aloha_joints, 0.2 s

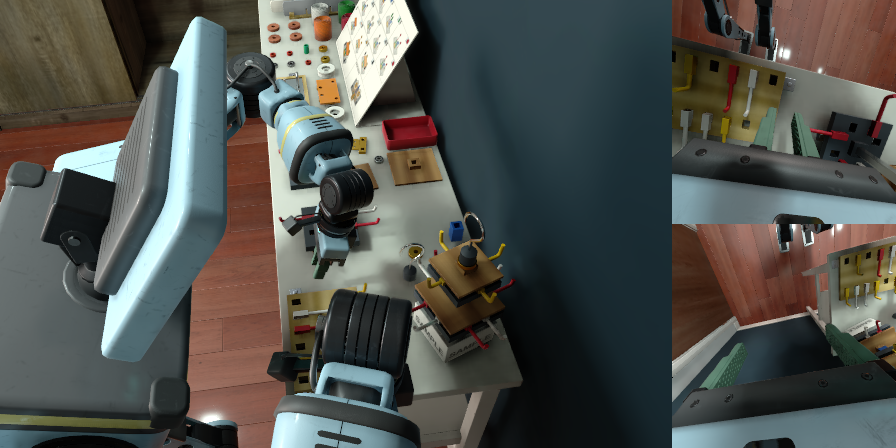R joints 154 44 -95 112 -55 100 -110, 388 -189 1182, 0 0 -100, 0 100 0, 110. L joints 123 54 -104 121 106 -88 66, 364 236 938, -29 0 -96, 0 100 0, 23. Torso joints 425. Base. Camera 342 -451 1837, 6 66 -75, 99 -13 -3
[2.151, 0.938, -1.817, 2.120, 1.846, -1.539, 1.144, 0.21, 2.686, 0.768, -1.662, 1.956, -0.967, 1.741, -1.924, 1.00, 0.425, 0.000, 0.000, 0.000]

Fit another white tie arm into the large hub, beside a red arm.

[2.124, 0.845, -1.796, 2.201, 1.845, -1.484, 1.311, 0.21, 2.686, 0.768, -1.662, 1.956, -0.968, 1.740, -1.924, 1.00, 0.425, 0.000, 0.000, 0.000]
